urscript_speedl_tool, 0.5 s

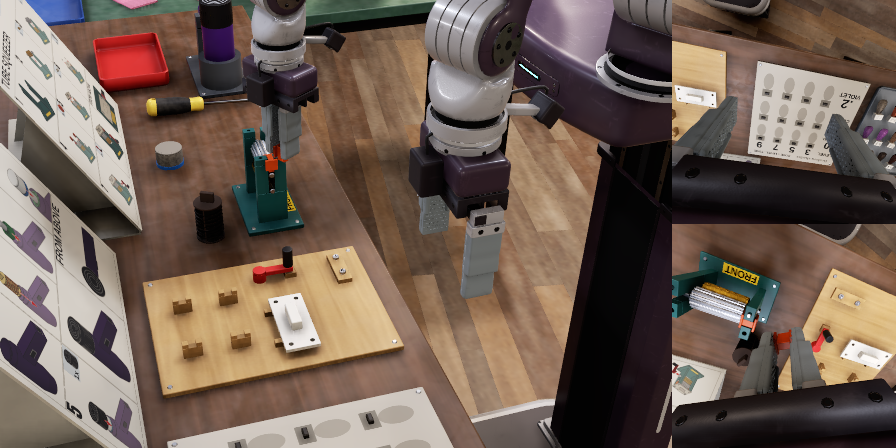R -75 618 1075, 0 100 -1, 74 0 -67, 18. L 112 517 696, 0 100 1, 29 1 -96, 94. Base. Camera 767, 0 57 82, 100 0 0

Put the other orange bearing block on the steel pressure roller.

speedl(in_tool([0.088, -0.191, -0.001, -0.01, 0.01, 0.91]), a=5) # right
rq_move(255) # right
speedl(in_tool([0.000, -0.001, 0.000, 0.00, 0.00, 0.00]), a=5) # left
rq_move(0) # left
set_base([0.000, 0.000, 0.000])
